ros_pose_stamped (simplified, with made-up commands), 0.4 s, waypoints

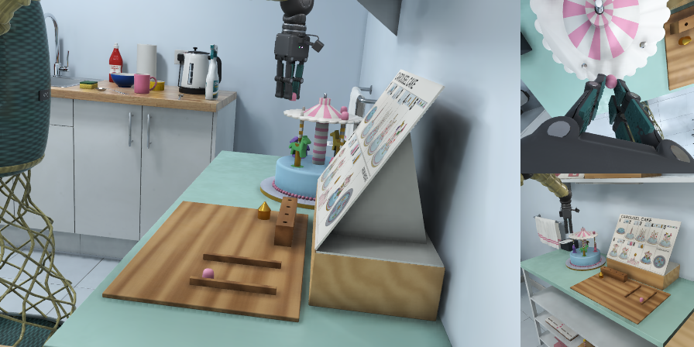R 854 19 1103, -1 0 -100, -64 -77 1, 18. Base. Camera 852 -1409 1244, -4 97 -25, 100 6 8
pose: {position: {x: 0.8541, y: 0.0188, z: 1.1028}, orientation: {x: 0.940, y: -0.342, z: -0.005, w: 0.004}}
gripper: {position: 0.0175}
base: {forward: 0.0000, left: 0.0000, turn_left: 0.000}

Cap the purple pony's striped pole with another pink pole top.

pose: {position: {x: 0.8875, y: 0.0557, z: 1.1005}, orientation: {x: 0.933, y: -0.359, z: 0.000, w: 0.003}}
gripper: {position: 0.0000}
